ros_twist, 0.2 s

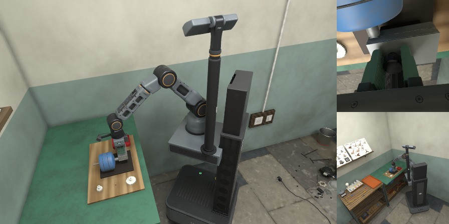R 370 385 111, 0 1 -100, 65 -76 -1, 25. Base. Camera -269 1034 931, 38 -74 -56, -91 -42 -6

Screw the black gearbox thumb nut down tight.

twist: {linear: {x: 0.000, y: 0.000, z: 0.000}, angular: {x: 0.00, y: 0.00, z: -0.12}}
gripper: {position: 0.000}
cmd_vel: {linear: {x: 0.000, y: 0.000}, angular: {z: 0.00}}
